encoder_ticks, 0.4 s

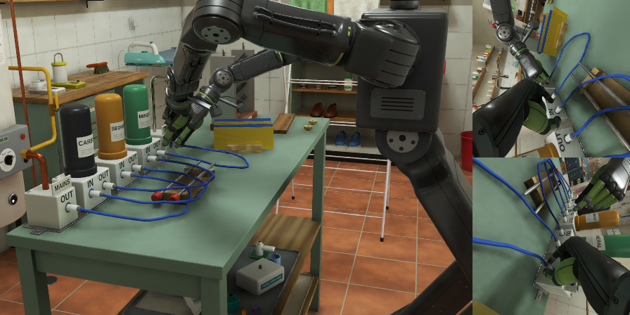R joints 82 36 -103 74 111 -26 -76, 633 -132 50, 54 -2 -84, 4 100 0, 2, tips 16 35 124, 16 59 125, 6 45 62, -10 43 56, -22 42 51. L joints 109 25 -132 91 -61 11 126, 577 44 111, 51 0 -86, -1 100 0, 19, tips 15 -23 124, 15 -71 125, 7 -44 74, -10 -41 66, -22 -39 60. Torso joints 438. Base. Camera -14 1267 474, 31 -91 -29, -95 -32 -1
2983,2461,881,2892,3306,1749,1187,2,16,35,124,16,59,125,6,45,62,-10,43,56,-22,42,51,3287,2330,543,3078,1348,2169,3477,19,15,-23,124,15,-71,125,7,-44,74,-10,-41,66,-22,-39,60,438,0,0,2048

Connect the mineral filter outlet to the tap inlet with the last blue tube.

2984,2470,883,2908,3304,1740,1186,8,17,31,125,16,63,125,6,46,63,-10,43,56,-22,41,51,3291,2330,539,3082,1348,2166,3480,19,15,-23,124,15,-70,125,7,-44,74,-10,-40,66,-21,-38,59,438,0,0,2048
